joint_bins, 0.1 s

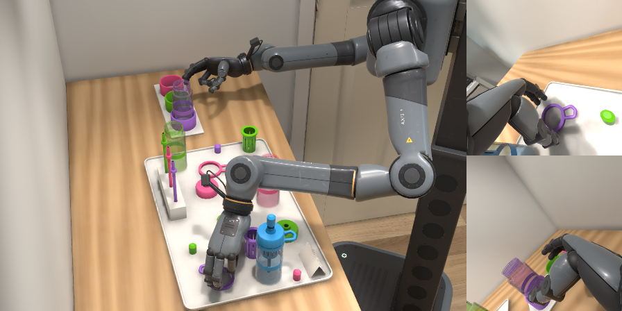R joints 7 10 -32 91 32 -13 61, 600 36 102, 24 94 -25, 97 -25 0, 75, tips 17 1 123, 28 93 125, 6 93 125, -13 40 67. L joints -27 35 12 108 1 -84 89, 303 600 43, -1 0 -100, 4 -100 0, 70, tips 16 -4 124, 27 -90 125, 6 -90 124, -13 -40 67. Torso joints 770. Camera -85 1511 1183, 28 -72 -64, -93 -37 0

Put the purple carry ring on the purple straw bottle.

128 128 128 128 128 128 128 201 128 128 128 128 128 128 128 128 128 128 128 128 129 128 127 126 128 129 128 184 128 128 128 128 128 128 128 128 128 128 128 128 128
